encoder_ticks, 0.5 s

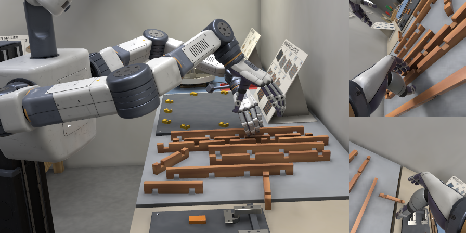R joints 99 2 -80 74 -119 90 -110, 618 92 233, 0 0 -100, 100 0 0, 96, tips 15 -12 123, 21 106 124, 4 106 125, -13 107 122, -28 104 102. L joints -61 103 40 84 148 -51 -102, 530 448 48, 29 -3 -96, -26 96 -11, 51, tips 15 -14 124, 21 -80 126, 4 -80 125, -12 -81 122, -27 -83 109. Torso joints 651. Base. Camera 807 -1104 598, -32 90 -30, 95 32 -6
3177,2071,1133,2890,695,3071,792,96,15,-12,123,21,106,124,4,106,125,-13,107,122,-28,104,102,1358,3224,2507,3001,3733,1467,882,51,15,-14,124,21,-80,126,4,-80,125,-12,-81,122,-27,-83,109,651,0,0,2048

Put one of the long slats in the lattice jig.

3177,2070,1133,2890,695,3071,793,96,15,-12,123,21,106,124,4,106,125,-13,107,122,-28,104,102,1378,3246,2441,2994,3790,1491,833,52,15,-14,124,21,-81,125,4,-80,125,-12,-81,122,-27,-83,109,651,0,0,2048
